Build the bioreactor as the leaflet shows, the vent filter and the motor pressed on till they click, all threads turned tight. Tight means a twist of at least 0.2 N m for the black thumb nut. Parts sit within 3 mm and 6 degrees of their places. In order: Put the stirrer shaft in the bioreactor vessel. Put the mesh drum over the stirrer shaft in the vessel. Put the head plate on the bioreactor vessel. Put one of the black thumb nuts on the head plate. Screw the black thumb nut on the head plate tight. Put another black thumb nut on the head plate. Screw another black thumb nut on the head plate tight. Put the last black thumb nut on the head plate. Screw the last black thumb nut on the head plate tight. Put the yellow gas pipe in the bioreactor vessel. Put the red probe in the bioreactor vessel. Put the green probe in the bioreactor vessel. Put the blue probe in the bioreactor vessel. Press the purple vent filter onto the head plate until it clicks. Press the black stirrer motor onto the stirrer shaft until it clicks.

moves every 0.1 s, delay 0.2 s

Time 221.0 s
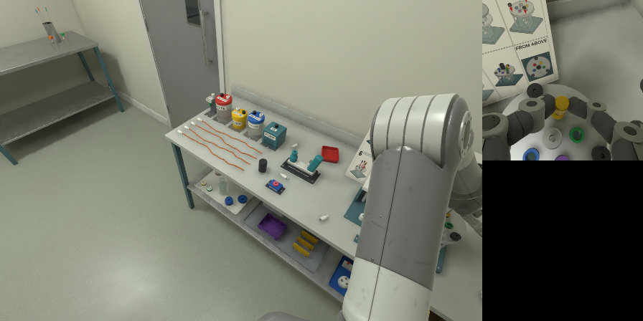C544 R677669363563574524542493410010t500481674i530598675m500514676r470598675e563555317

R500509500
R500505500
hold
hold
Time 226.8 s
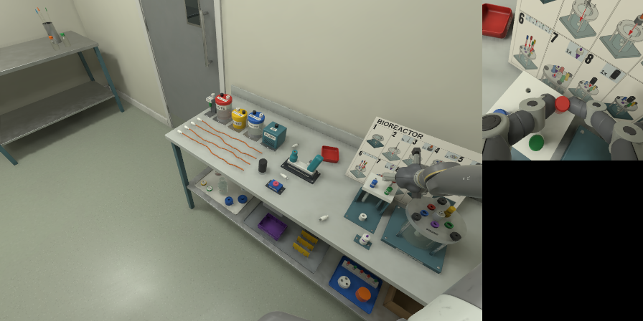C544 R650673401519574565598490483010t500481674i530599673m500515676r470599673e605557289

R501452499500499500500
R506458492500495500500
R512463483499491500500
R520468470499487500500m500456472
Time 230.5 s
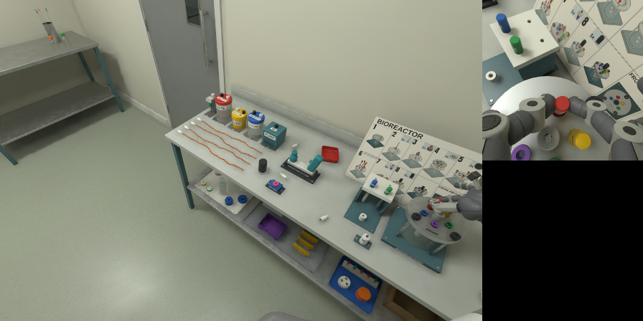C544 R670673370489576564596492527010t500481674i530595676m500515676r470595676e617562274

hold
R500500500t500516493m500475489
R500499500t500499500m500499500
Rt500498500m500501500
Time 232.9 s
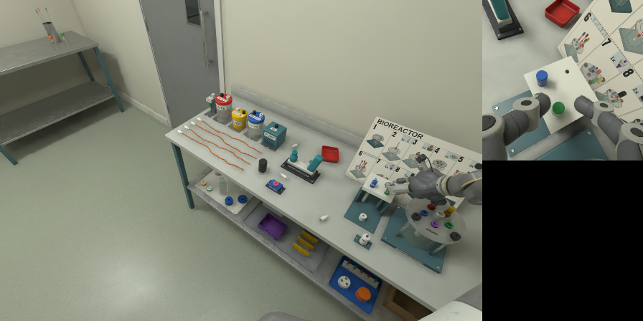C544 R643674392484574565594490534028t500474676i530618663m500524678r470625657e611561283

R501522500t500499500
R500517500
R500509500
hold
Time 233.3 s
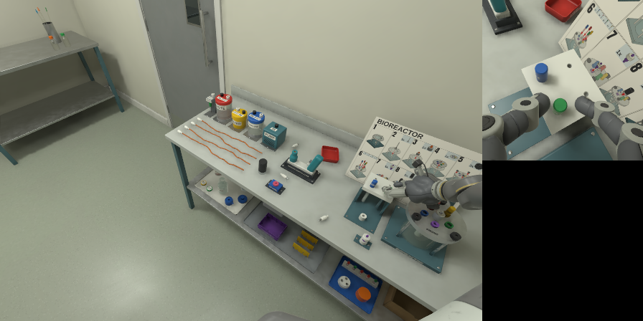C544 R643681392484574565593491534029t500473676i530619662m500525678r470625657e614565283

hold
hold
R499501499t500508500m500491500
Rt500504499m500494498
Rt500515495i500503497m500477491r500497503
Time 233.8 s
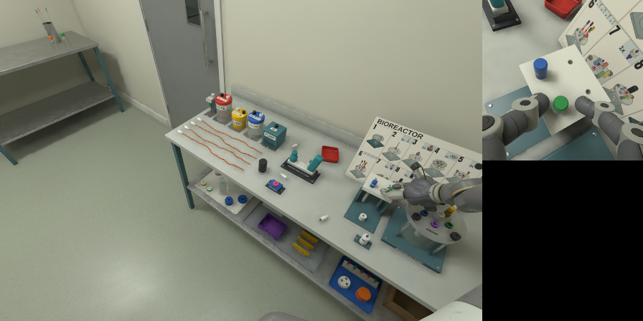C544 R643683392484574565594490534030t500472676i530619662m500525678r470625657e616566284

R499500500t500505500i500506495m500495500r500500499
Rt500501500m500501501r500500499
Rt500514495i500504497m500480492r500498502
R500500500500499500500t500527487i500497503m500460476r500495505
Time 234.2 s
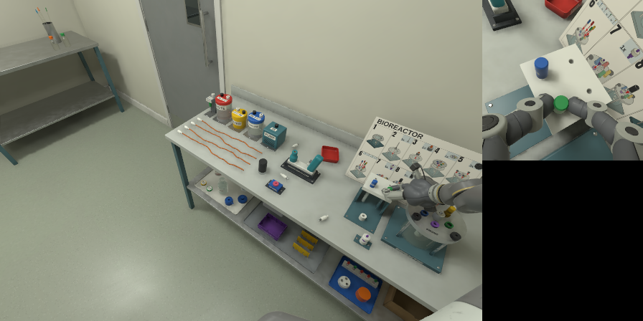C544 R643684391484574565594490534014t500479675i530620661m500517677r470623658e616566283

Rt500533482i500491507m500452467r500492506
Ri500491507m500454468r500492506
Rt500533482i500492506m500452468r500492506
Ri500497502m500452467r500492505
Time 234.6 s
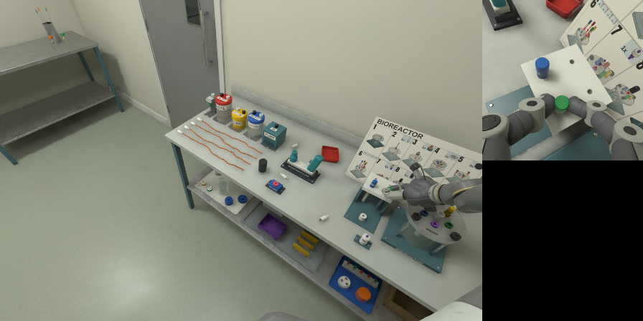C544 R643684391483574565593490535010t500481674i530615665m500515676r470617663e616566284

R500497500i500499501r500492505
R500493500r500492505
R500484500i500501499r500492505
R500474500r500492505
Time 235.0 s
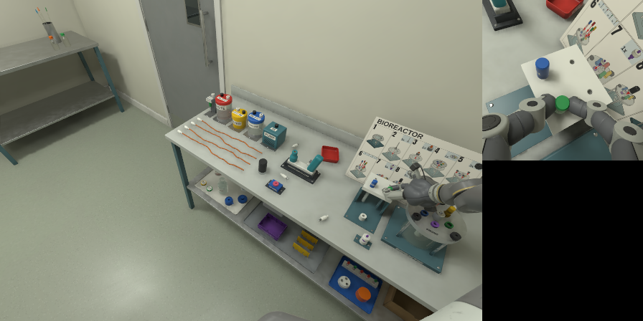C544 R643683391483574565593490535010t500481674i530607671m500515676r470608669e615565283

R500461499r500493504
R500451500i500497502
R500449500i500495503
R501451498500501500500
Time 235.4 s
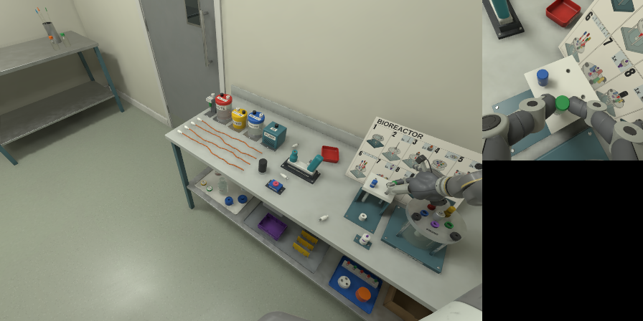C544 R643672391484574565593490535010t500481674i530608670m500515676r470600674e610559282

R508454490500503500500
R516457479500504500500
R524462469500506501500
R529468463500507501500
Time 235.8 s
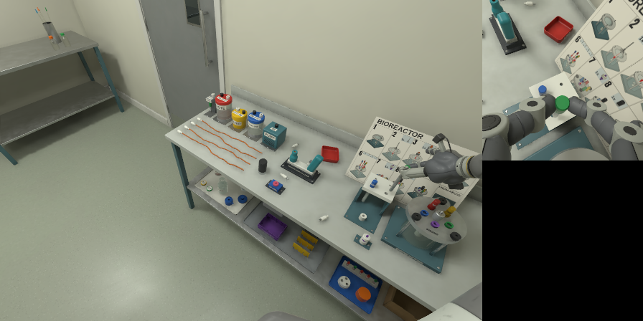C544 R644650389485574565594490532010t500481674i530603673m500515676r470598675e600548279

R533475458500507500500
R535481456500507500500
R536490456500507500500e502497480
R534501458500507500500
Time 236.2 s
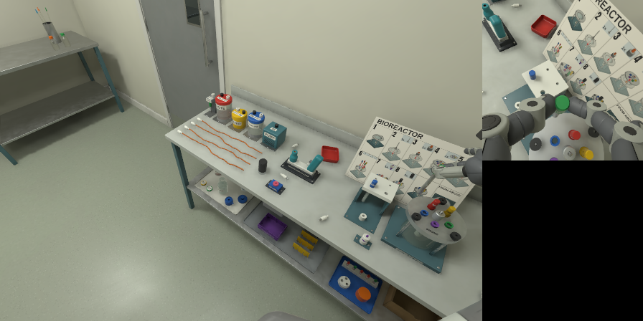C544 R657635373492574567597490522010t500481674i530603673m500515676r470598675e594541270

R527513465500506500500
R519522476500504500500
R511526487500503500500
R504525495
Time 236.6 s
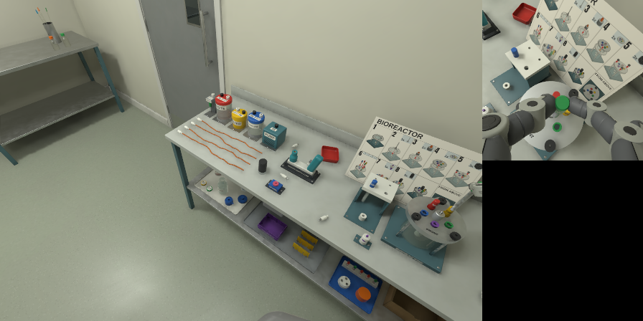C544 R671635355499574567599490512010t500481674i530603673m500515676r470598675e596541263

R500515499500501500500
hold
hold
hold
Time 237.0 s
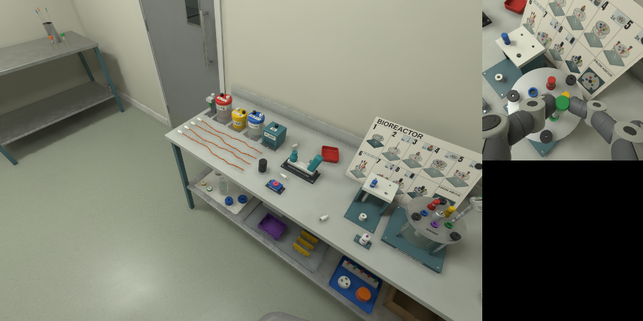C544 R674645352501574567599490509010t500481674i530603673m500515676r470598676e600544261

R500502500499500501500
R500505500
R500507500
R499507500i500499501m500451466r500499500
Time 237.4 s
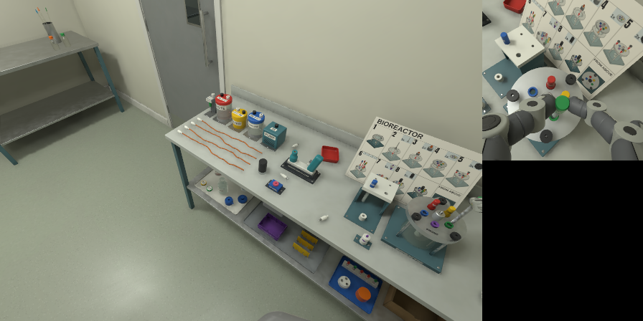C544 R674645351501574567599491509010t500481674i530603673m500515676r470598676e600544262

R499507500
R500508500i500499500r500499500
R500505500i500503498r500498501
Ri500503498
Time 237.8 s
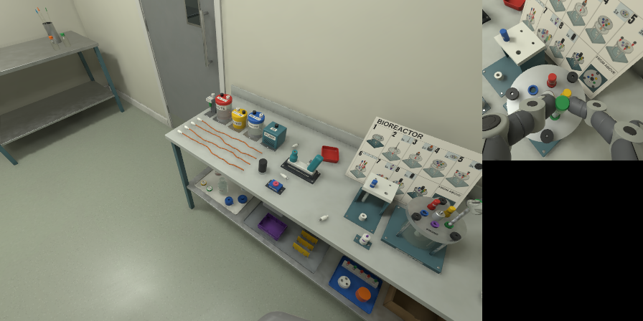C544 R674648352500574567599491509010t500481674i530603673m500515676r470597676e602545262

Ri500499500
Rt500532483i500498501r500499500
R500502500
R500509500i500497501
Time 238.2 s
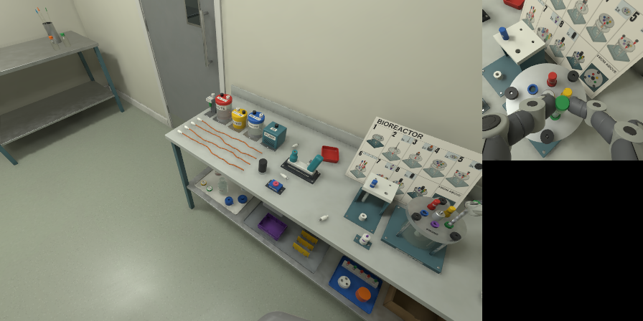C544 R674650352500574567599491509010t500481674i530603673m500515676r470595677e602546262

R500517500
R500526500
R500533500i500496502
R500534500
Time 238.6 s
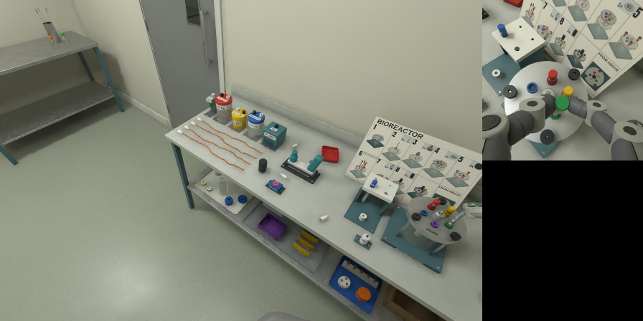C544 R674654352500575567599491509010t500481674i530600674m500515676r470594676e604547262

R500531500
R500524499
R500517499
R499509500
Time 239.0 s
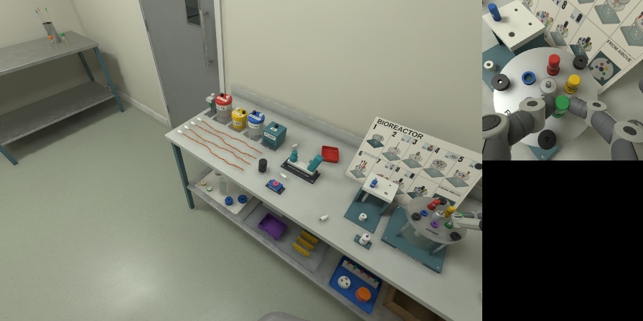C544 R674668352500574567599491509010t500481674i530596676m500515676r470594676e611554262

R499505500
hold
R500500500
hold
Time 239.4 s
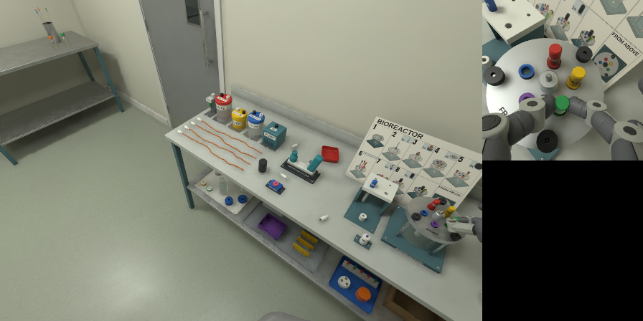C544 R674674352500574567599491509010t500481674i530596676m500515676r470594676e614556262

hold
R500499500t500525489i500499500m500461477
Rt500509497m500485494
R500498500t500499500i500501500m500501500
R500496500t500498500i500501500m500502500
R499489500t500497500m500502500
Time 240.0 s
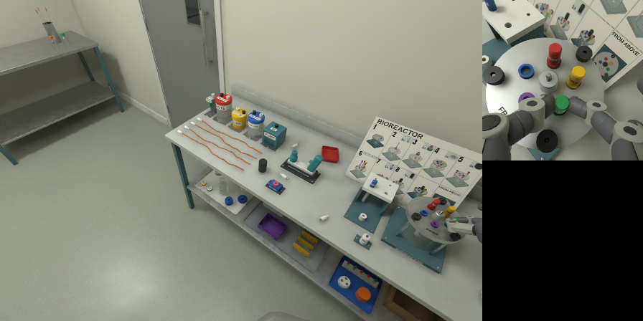C544 R674674352500574567599491509012t500480675i530595676m500515677r470594676e614556262

R499482500t500497499m500502499
R495479504500503500500
R490479511500507500500t500498500i500512494m500504500r500513494
R480482523500512500500t500498501i500520488m500505501r500520489
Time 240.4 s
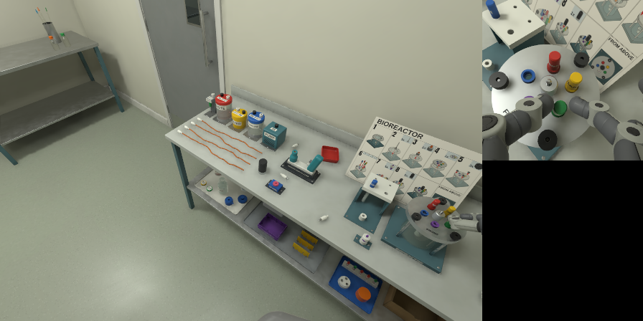C544 R673667352502574567599491507019t500477674i530596676m500519676r470594676e610552263

R470486532500516500500t500498501i500520487r500519489
R464492539500521500500t500498501i500515489m500503501r500515490
R463496541500524500500t500498501i500510491m500502501r500512491
R464501538499524499500i500507494r500508493
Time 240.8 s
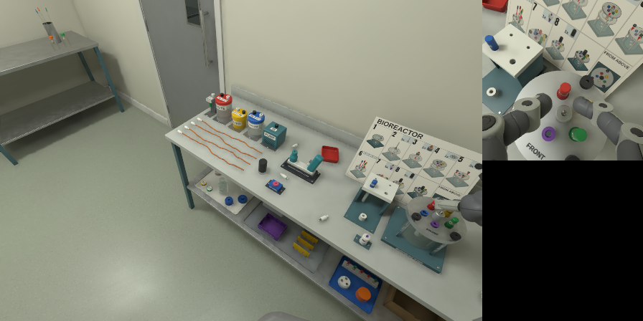C544 R664660363515574565599492488025t500475675i530615665m500523677r470614666e601545266

R467503535499523499500r500505495e493500516
R468505534500522499500r500503497e494504524
R467507538500523499500r500505496e491508537
R465511541500524499500
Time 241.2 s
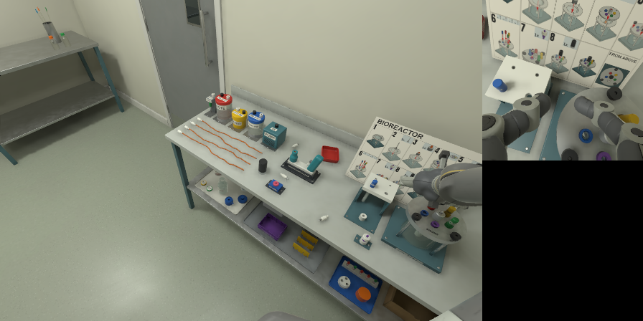C544 R650661379537575555588491453027t500474676i530624657m500524678r470620661e593542274

R465517540500523499500
R469521534500519499500r500501499
R479523524500514499500
R488521514500509500500
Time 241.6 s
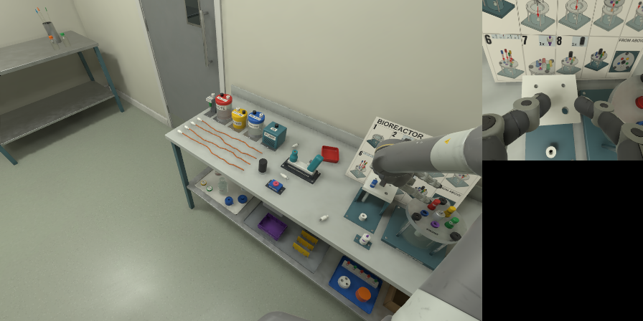C544 R635667396554574540567491426027t500474676i530624657m500524678r470625657e589548293

R496512506500504500500
R499503501
hold
hold
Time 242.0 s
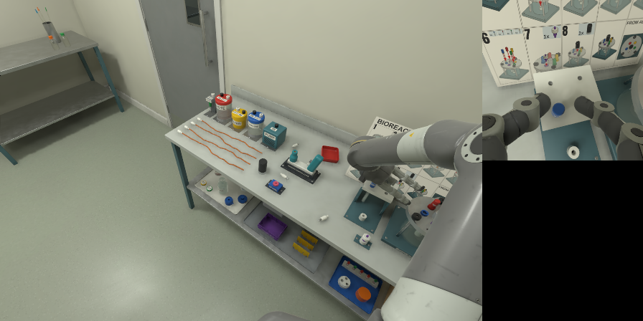C544 R630674401559574533557490418027t500474676i530624657m500524678r470625657e587556306

R501511500t500499500m500501500
R500521499
R500523500e507512509
R500517500t500499500e507511507
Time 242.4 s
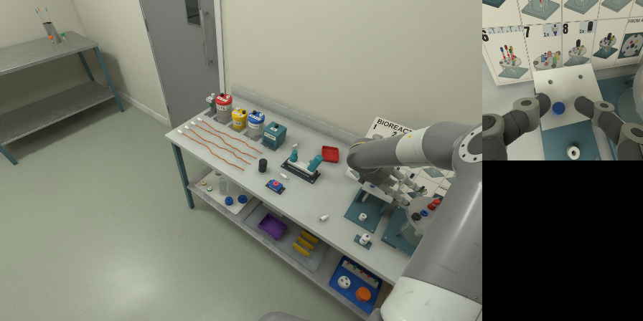C544 R630679401559574533557490419029t500473676i530624657m500525678r470625657e588558308

R500509499
hold
hold
hold
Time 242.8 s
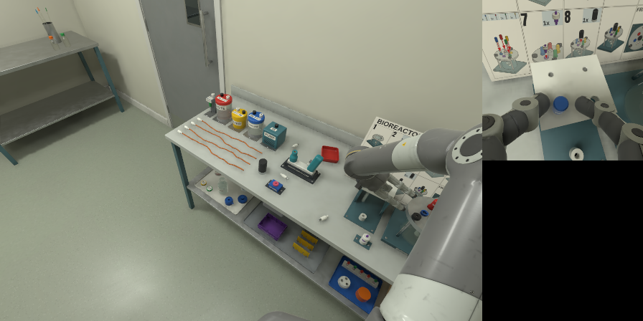C544 R630683401559574533557490419030t500472676i530624657m500525678r470625657e590561310

R500501501t500504500m500496500
Rt500511500m500489500
Rt500509497i500498502m500487496r500498502
Rt500502500i500500499m500498500r500500499
Rt500504499m500495499r500499500
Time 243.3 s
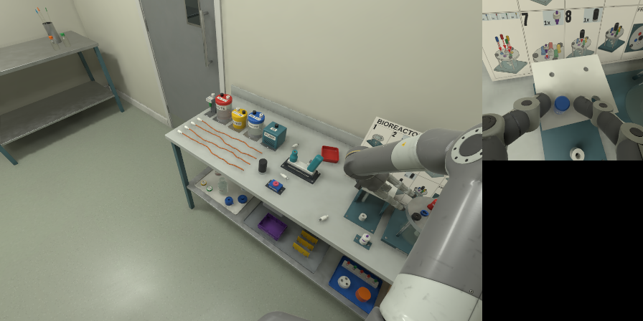C544 R630684401559574533558490419018t500478676i530624657m500519678r470625657e590561310

Rt500517493i500498502m500475489r500498502
Rt500530485i500497503m500457474r500497503
Rt500535481i500494505m500451467r500494504
Rt500533482i500492506m500454469r500492506
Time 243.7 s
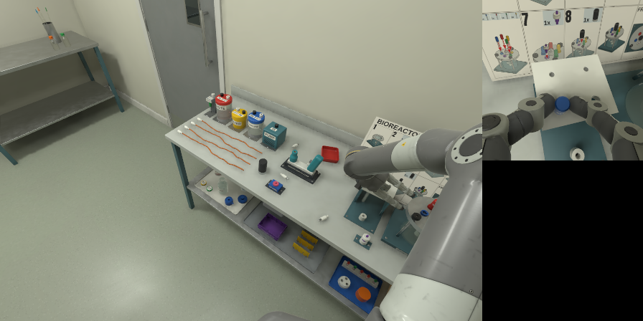C544 R630684401559574533558490419012t500480675i530620661m500515677r470620661e590561310

Rt500532483i500492506m500454470r500492506
Rt500530484i500494504m500455471r500492505
R500497500i500494504m500455472r500492505
R500492500i500494503m500456472r500494504
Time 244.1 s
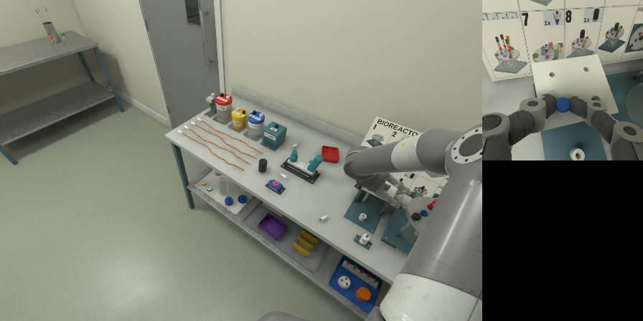C544 R630684401559574533558490419010t500482674i530613667m500515677r470613667e590561310

R500482499t500530485i500494503r500493504
R500471499i500495503r500495503
R500458500t500529485i500493504r500497501
R500449500m500456473r500498501
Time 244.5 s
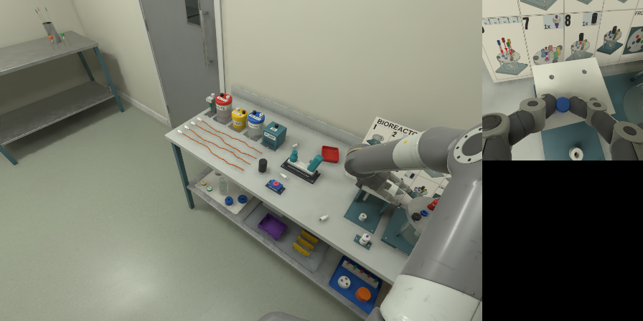C544 R630678401559574533558491419010t500482674i530604672m500515677r470603673e588557306

R501448499499501500500e491479477
R503452496499502500500r500497501e493482479
R511458487500505500500e492482478
R519462476500508500500
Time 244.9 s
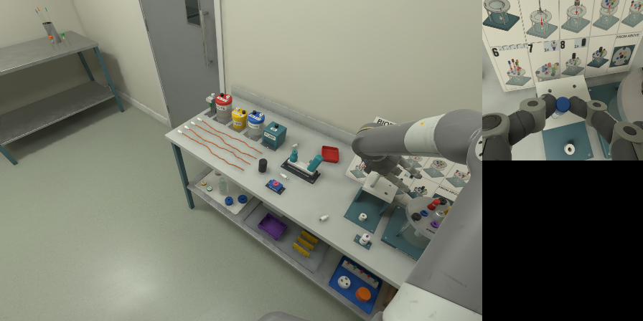C544 R630659401559574533557490419010t500482674i530599675m500515677r470600674e585549299

R528469464500511500500i500499500r500497501
R534476457500512500500
R536485454500513500500
R536492454499513500500i500497501m500457473
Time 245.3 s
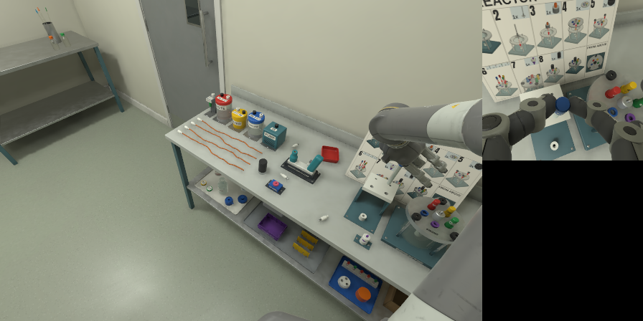C544 R638642390562574526548491413010t500482674i530598675m500515677r470597675e581541288

R532501460499510500500
R526509467500508500500
R516516479500505500500
R507518492499503500500
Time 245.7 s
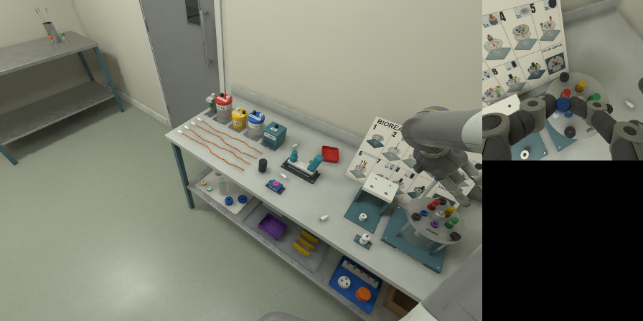C544 R654638370566574515532491406010t500482674i530595676m500515677r470595676e579537281

R502512498
R500504500
hold
hold
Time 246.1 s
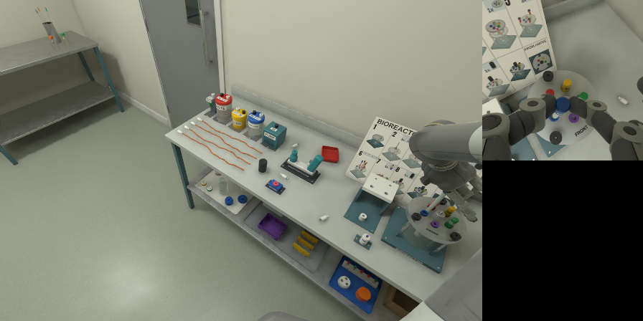C544 R658645364566574510526490404010t500482674i530595676m500515677r470595676e581538281

R500503501501500500500
R500506501
R500507500e506503500
R500506500
